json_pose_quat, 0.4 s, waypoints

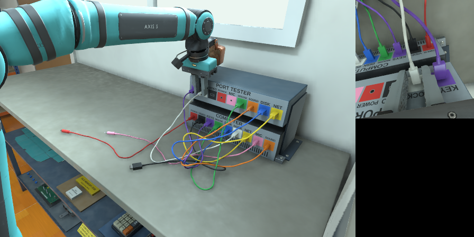R 742 -54 172, 20 0 -98, 0 100 0, 22. Base. Camera 99 -491 465, 68 57 -46, 65 -76 1
{"arm": {"position": [0.742, -0.054, 0.172], "rotation": [0.099, 0.001, 0.995, 0.000], "gripper": 0.022}, "base": [0.000, 0.000, 0.000]}

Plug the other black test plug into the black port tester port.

{"arm": {"position": [0.726, -0.055, 0.197], "rotation": [0.098, -0.040, 0.994, 0.004]}}
